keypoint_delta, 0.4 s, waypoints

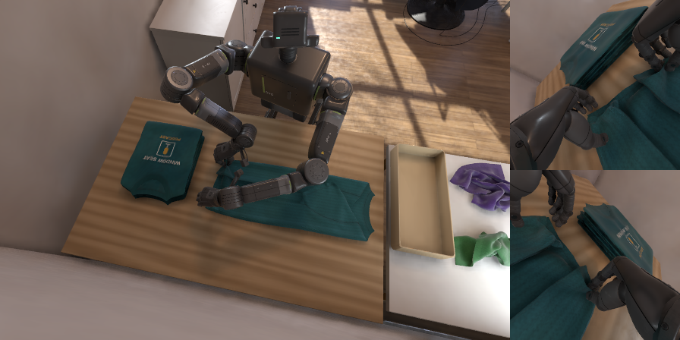R -143 1048 490, 0 100 0, -99 0 -11, 1, tips 17 34 125, 22 50 126, 8 51 126, -13 47 122, -28 49 110. L -179 1031 319, 0 100 0, 93 0 -37, 56, tips 15 -12 125, 21 -82 126, 4 -82 126, -13 -83 122, -27 -85 109. Base. Camera 1070, -1 92 40, 100 1 0

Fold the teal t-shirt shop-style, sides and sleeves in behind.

R500501500495500500504500501t503537482i497478488m497490494r500500500l500500500 L501515499496501503504501499t500500500i500500500m500500500r500500500l500500501
